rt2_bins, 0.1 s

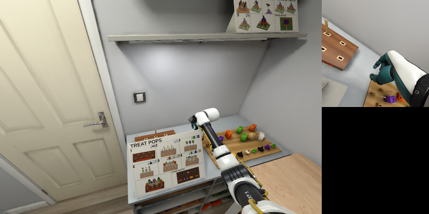R 546 -498 175, 1 0 -100, 98 -20 1, 9, tips 15 30 125, 15 64 125, 6 44 74, -10 40 66, -21 39 59. Base. Head -23 33. Camera 74 -41 759, 77 -33 -55, -40 -92 0

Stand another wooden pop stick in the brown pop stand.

0 117 111 126 128 130 130 232 128 128 128 128 128 128 128 128 128 128 128 128 128 128 128 128 128 128 128 128
